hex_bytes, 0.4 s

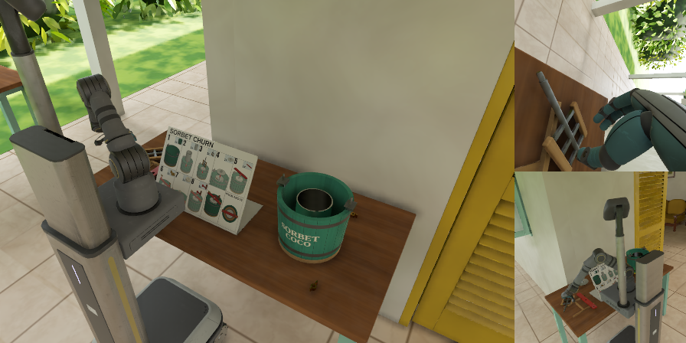R -557 867 1413, 54 83 11, -22 2 98, 36, tips 13 15 104, 18 64 105, 3 63 105. Base. Camera 1700, 0 59 81, 100 -1 0

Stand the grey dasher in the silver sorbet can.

9018476C26AD7BE6638C1800800800800800800800800800800800800
